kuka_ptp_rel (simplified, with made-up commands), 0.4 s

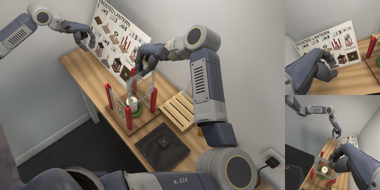R joints 27 80 -69 75 113 -82 -29, 470 -11 367, -32 14 -94, 16 98 9, 0, tips 14 42 124, 24 54 125, 5 53 125, -10 43 56, -22 42 50. L joints 80 56 -75 100 63 -69 15, 496 330 244, 1 -26 -97, -100 -3 0, 18, tips 15 -31 124, 24 -64 125, 7 -63 125, -10 -40 66, -22 -39 60. Torso joints 690. Base. Camera 138 -306 900, 42 36 -83, 67 -74 1

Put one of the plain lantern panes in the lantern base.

R: PTP_REL {A1 0.64, A2 -2.68, A3 -2.47, A4 0.25, A5 -1.24, A6 2.17, A7 -2.28}
L: PTP_REL {A1 0.01, A2 -0.08, A3 -0.07, A4 -0.05, A5 -0.07, A6 0.07, A7 -0.05}
L: GRIP(17.7)
